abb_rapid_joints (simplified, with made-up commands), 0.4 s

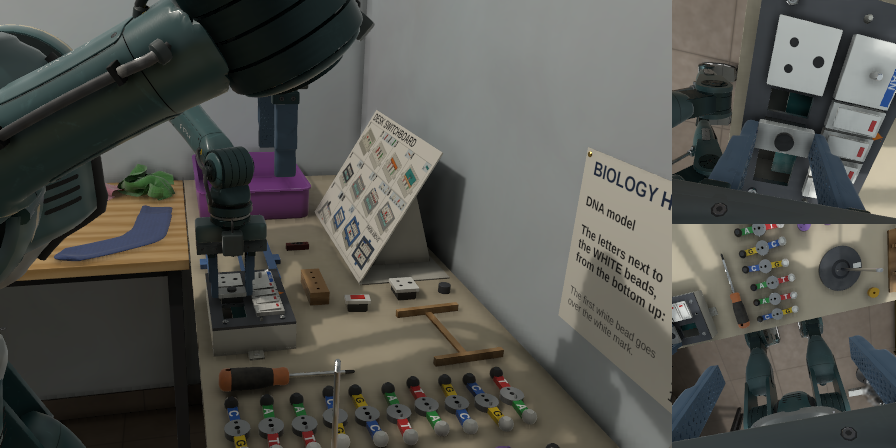R joints 120 25 -87 106 -59 97 -96, 349 -51 389, 0 0 -100, 0 -100 0, 110. L joints 91 66 -118 129 -107 69 156, 324 259 74, 0 1 -100, 100 -1 0, 45. Torso joints 407. Base. Camera 244 -726 562, 24 91 -35, 97 -24 4
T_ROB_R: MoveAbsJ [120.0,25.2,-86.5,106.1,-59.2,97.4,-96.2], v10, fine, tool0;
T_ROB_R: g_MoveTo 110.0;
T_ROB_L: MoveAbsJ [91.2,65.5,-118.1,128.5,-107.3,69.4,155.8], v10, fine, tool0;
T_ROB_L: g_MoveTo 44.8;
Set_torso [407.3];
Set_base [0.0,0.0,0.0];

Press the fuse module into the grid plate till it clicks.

T_ROB_L: MoveAbsJ [90.9,65.3,-118.3,128.3,-107.6,69.1,155.9], v10, fine, tool0;
T_ROB_L: g_MoveTo 32.5;
Set_base [0.2,0.0,0.0];
